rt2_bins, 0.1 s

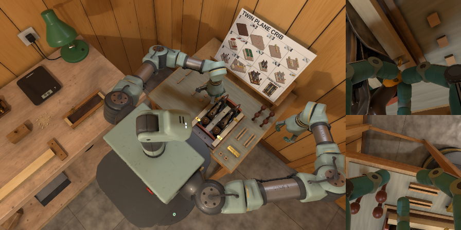R 560 -312 146, 0 0 -100, -96 26 0, 39, tips 0 -28 146, 24 14 147, -24 14 146. L 497 67 80, 0 -14 -99, 0 99 -14, 9, tips 0 7 131, 14 -7 132, -13 -6 132. Base. Camera -53 -159 1153, 28 27 -92, 70 -72 0

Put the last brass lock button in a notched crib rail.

0 128 128 128 128 128 128 184 128 128 128 128 128 128 128 128 128 129 128 123 129 127 126 255 128 128 128 128 128 128 128 128 128 128 128 128
